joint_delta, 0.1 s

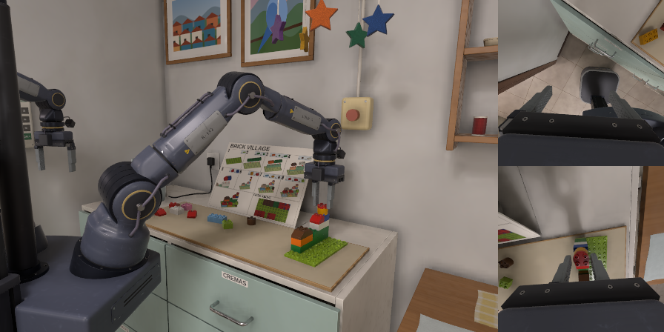R joints 39 35 -9 59 -9 72 -14, 428 -618 125, 0 0 -100, -50 -87 0, 37. L joints -18 2 -15 111 -21 70 11, 358 259 213, 0 0 -100, 0 -100 0, 110. Torso joints 536. Base. Camera -544 -595 400, 96 21 -17, 21 -98 0

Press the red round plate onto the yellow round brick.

R497494500492499514500500
